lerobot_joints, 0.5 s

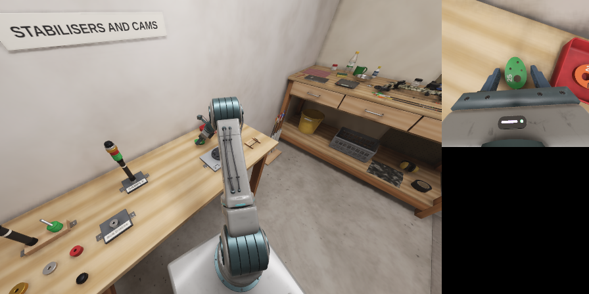R joints 21 48 -2 83 51 44 81, 706 -147 22, 43 38 -82, 64 -77 -1, 65. Torso joints 447. Base. Camera -4 108 645, 63 -37 -68, -51 -86 0
{"j1.pos": 21.2, "j2.pos": 47.7, "j3.pos": -2.5, "j4.pos": 83.1, "j5.pos": 50.9, "j6.pos": 44.4, "j7.pos": 81.4, "grip.pos": 59, "t1.pos": 447.5, "forward.pos": 0.0, "left.pos": 0.0, "turn_left.pos": 0.0}

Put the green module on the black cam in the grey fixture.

{"j1.pos": 21.5, "j2.pos": 48.4, "j3.pos": -2.2, "j4.pos": 83.1, "j5.pos": 51.1, "j6.pos": 44.1, "j7.pos": 80.5, "grip.pos": 23, "t1.pos": 447.5, "forward.pos": 0.0, "left.pos": 0.0, "turn_left.pos": 0.0}
